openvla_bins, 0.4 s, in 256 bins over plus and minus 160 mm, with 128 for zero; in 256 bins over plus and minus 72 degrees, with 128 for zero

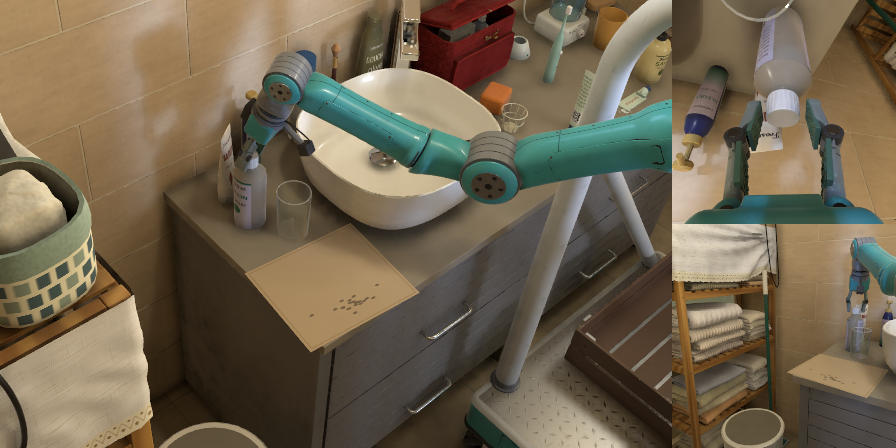R -169 -135 1746, -36 52 77, -48 61 -64, 44. Camera 1340, 7 -70 -71

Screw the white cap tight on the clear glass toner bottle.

128 128 128 133 71 71 117
